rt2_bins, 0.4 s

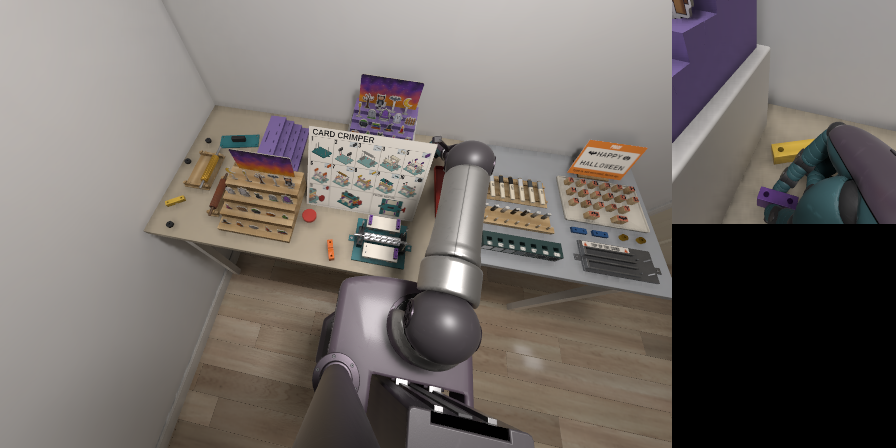R 775 -49 34, 4 50 -87, 100 -8 0, 1, tips 15 35 124, 16 58 126, 7 45 64, -10 42 57, -22 41 52. Base. Camera 5 165 880, 42 8 -90, 19 -98 0

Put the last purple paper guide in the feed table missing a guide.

0 108 122 196 128 128 117 255 128 128 128 128 128 128 128 128 129 128 127 129 129 127 129 128 128 128
